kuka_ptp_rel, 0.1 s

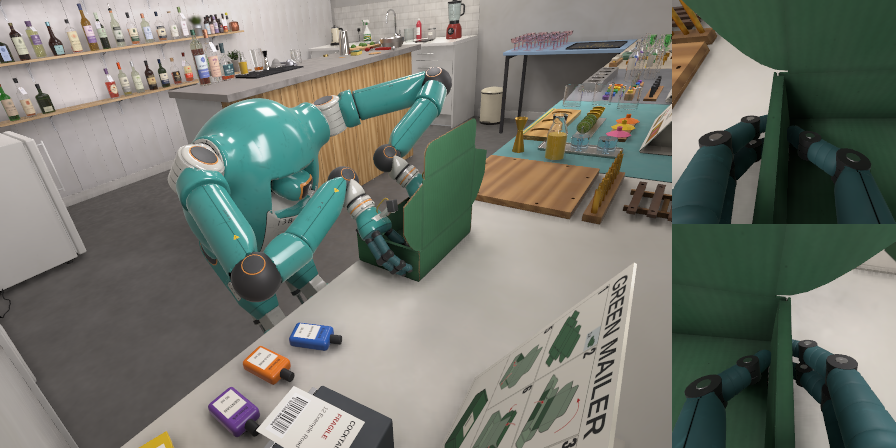R joints 87 39 -57 125 20 -115 161, 535 -74 829, 75 -14 -65, 1 -97 22, 5, tips 0 -20 144, 12 4 146, -12 0 145. L joints 124 68 -107 138 -151 83 18, 537 172 832, 79 8 -60, -1 -99 -14, 5, tips 0 10 144, 12 -13 147, -12 -11 145. Torso joints 342. Base. Camera 915 -679 1326, -60 65 -47, 77 63 -11

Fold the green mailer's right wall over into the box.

R: PTP_REL {A1 0.03, A2 0.01, A3 0.06, A4 0.04, A5 0.05, A6 -0.05, A7 -0.03}
R: GRIP(0.0)
R: SET_thumb({thumb_x 0.0, thumb_y -1.4, thumb_z 0.6})
R: SET_index({index_x 0.0, index_y 1.3, index_z 0.2})
L: GRIP(0.6)
L: SET_thumb({thumb_x 0.0, thumb_y 1.6, thumb_z 0.9})
L: SET_index({index_x 0.0, index_y -1.8, index_z 0.9})
L: SET_middle({middle_x 0.0, middle_y -1.2, middle_z 0.4})
